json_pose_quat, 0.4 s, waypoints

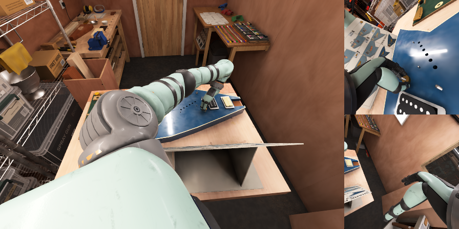R 342 37 573, 0 0 -100, 100 0 0, 81, tips 13 -10 103, 18 89 104, 3 90 105. L 440 441 55, 0 -1 -100, 91 42 -1, 13, tips 13 -26 104, 20 -52 106, 4 -51 105. Base. Head 60 49. Camera 35 70 604, 32 57 -75, 87 -50 0
{"right": {"position": [0.342, 0.037, 0.573], "rotation": [0.000, -0.707, -0.708, 0.001], "gripper": 0.081, "thumb": [0.013, -0.010, 0.103], "index": [0.018, 0.089, 0.104], "middle": [0.003, 0.090, 0.105]}, "left": {"position": [0.440, 0.441, 0.055], "rotation": [0.002, 0.537, 0.843, -0.006], "gripper": 0.013, "thumb": [0.013, -0.026, 0.104], "index": [0.020, -0.052, 0.106], "middle": [0.004, -0.051, 0.105]}, "base": [0.000, 0.000, 0.000], "head": [1.052, 0.850]}

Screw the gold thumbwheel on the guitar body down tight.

{"right": {"position": [0.341, 0.038, 0.573]}, "left": {"rotation": [0.000, 0.550, 0.835, -0.002], "gripper": 0.000, "thumb": [0.014, -0.039, 0.100], "index": [0.019, -0.045, 0.103], "middle": [0.005, -0.048, 0.103]}, "head": [1.049, 0.849]}
